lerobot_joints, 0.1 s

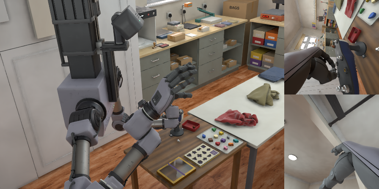R joints 14 71 139 -41 -36 125, 429 -272 830, 91 40 9, 0 -23 97, 96, tips 15 -12 123, 26 105 124, 5 106 125, -16 106 122, -40 102 103. L joints -3 13 99 -48 -105 42, 302 495 222, -57 40 -72, -44 -89 -15, 4, tips 15 -34 124, 22 -62 125, 5 -44 66, -12 -42 59, -28 -40 53. Torso joints 579. Base. Camera 398 -1126 1232, -13 88 -46, 99 11 -7
{"right_j1.pos": 14.2, "right_j2.pos": 71.0, "right_j3.pos": 138.6, "right_j4.pos": -40.5, "right_j5.pos": -35.5, "right_j6.pos": 124.6, "right_grip.pos": 100, "right_thumb_x.pos": 15.0, "right_thumb_y.pos": -12.1, "right_thumb_z.pos": 123.1, "right_index_x.pos": 25.9, "right_index_y.pos": 105.5, "right_index_z.pos": 124.4, "right_middle_x.pos": 5.0, "right_middle_y.pos": 106.4, "right_middle_z.pos": 125.3, "right_ring_x.pos": -16.1, "right_ring_y.pos": 106.2, "right_ring_z.pos": 121.7, "right_little_x.pos": -39.7, "right_little_y.pos": 102.0, "right_little_z.pos": 103.2, "left_j1.pos": -3.5, "left_j2.pos": 13.3, "left_j3.pos": 98.6, "left_j4.pos": -47.8, "left_j5.pos": -105.3, "left_j6.pos": 41.8, "left_grip.pos": 5, "left_thumb_x.pos": 15.0, "left_thumb_y.pos": -33.7, "left_thumb_z.pos": 124.3, "left_index_x.pos": 21.8, "left_index_y.pos": -62.0, "left_index_z.pos": 125.5, "left_middle_x.pos": 5.0, "left_middle_y.pos": -44.2, "left_middle_z.pos": 65.9, "left_ring_x.pos": -11.6, "left_ring_y.pos": -41.5, "left_ring_z.pos": 58.8, "left_little_x.pos": -27.6, "left_little_y.pos": -39.5, "left_little_z.pos": 52.9, "t1.pos": 579.1, "forward.pos": 0.0, "left.pos": 0.0, "turn_left.pos": 0.0}

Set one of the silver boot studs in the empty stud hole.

{"right_j1.pos": 14.3, "right_j2.pos": 71.0, "right_j3.pos": 138.5, "right_j4.pos": -40.5, "right_j5.pos": -35.5, "right_j6.pos": 124.6, "right_grip.pos": 100, "right_thumb_x.pos": 15.0, "right_thumb_y.pos": -12.0, "right_thumb_z.pos": 123.1, "right_index_x.pos": 25.9, "right_index_y.pos": 105.4, "right_index_z.pos": 124.4, "right_middle_x.pos": 5.0, "right_middle_y.pos": 106.3, "right_middle_z.pos": 125.3, "right_ring_x.pos": -16.1, "right_ring_y.pos": 106.2, "right_ring_z.pos": 121.8, "right_little_x.pos": -39.7, "right_little_y.pos": 102.0, "right_little_z.pos": 103.2, "left_j1.pos": -2.0, "left_j2.pos": 12.0, "left_j3.pos": 93.3, "left_j4.pos": -52.6, "left_j5.pos": -104.9, "left_j6.pos": 40.3, "left_grip.pos": 0, "left_thumb_x.pos": 16.1, "left_thumb_y.pos": -37.8, "left_thumb_z.pos": 123.3, "left_index_x.pos": 21.7, "left_index_y.pos": -57.7, "left_index_z.pos": 124.3, "left_middle_x.pos": 5.0, "left_middle_y.pos": -44.3, "left_middle_z.pos": 65.4, "left_ring_x.pos": -11.7, "left_ring_y.pos": -41.6, "left_ring_z.pos": 58.4, "left_little_x.pos": -27.9, "left_little_y.pos": -39.7, "left_little_z.pos": 52.3, "t1.pos": 579.1, "forward.pos": 0.0, "left.pos": 0.0, "turn_left.pos": 0.0}
